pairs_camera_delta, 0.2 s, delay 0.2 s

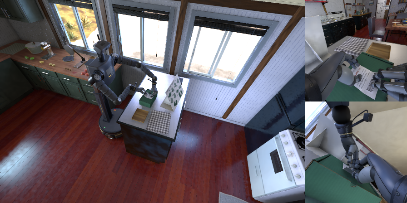R -90 -100 1767, 68 68 28, 62 -32 -72, 0, tips 15 39 124, 23 50 125, 6 50 124, -10 43 56, -22 42 51. L -24 -79 1748, -46 81 37, -48 -58 66, 26, tips 15 -26 124, 24 -67 125, 6 -67 125, -9 -40 66, -21 -39 60. Base. Camera 1327, 4 -68 -73

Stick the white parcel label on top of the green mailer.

R: position x=+0 y=+0 z=+1 rotation rx=+0.0 ry=-0.1 rz=+0.1 thumb thumb_x=+0 thumb_y=+11 thumb_z=-4 index index_x=-2 index_y=-7 index_z=-3 middle middle_x=+0 middle_y=-6 middle_z=-4 ring ring_x=+0 ring_y=+0 ring_z=+0 little little_x=+1 little_y=-1 little_z=+1 | L: position x=-1 y=+11 z=+12 rotation rx=-0.1 ry=+0.0 rz=-0.1 grip=+1 thumb thumb_x=+0 thumb_y=-1 thumb_z=+0 middle middle_x=+0 middle_y=+0 middle_z=+0 ring ring_x=+0 ring_y=+0 ring_z=+0 little little_x=+0 little_y=+0 little_z=+1 | base forward=+0 left=+0 turn_left=+0.0
